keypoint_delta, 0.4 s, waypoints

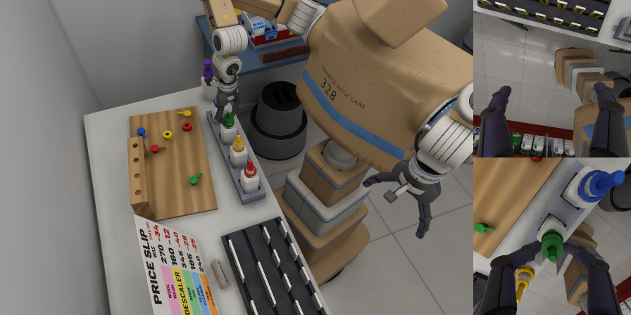R -27 873 763, 0 100 0, 61 0 79, 29, tips 0 -23 145, 0 23 146. L 343 670 328, 0 100 0, -57 0 82, 126, tips 0 75 146, 0 -74 147. Base. Camera 1876, 0 83 56, 100 0 0

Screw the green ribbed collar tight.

R500501500497499540505499461t500514495i500478492 L500500500 B500500500
